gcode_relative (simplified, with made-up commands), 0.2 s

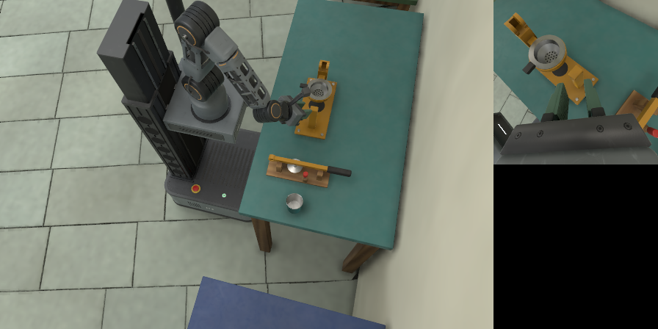R 420 -4 178, 52 54 -66, 74 -67 4, 29. Base. Camera 524 -729 1416, -18 36 -92, 96 27 -9

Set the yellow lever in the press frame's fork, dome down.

G91 G1 X7.3 Y-56.9 Z-12.7 A-0.9 B1.9 C-16.4 S28.6
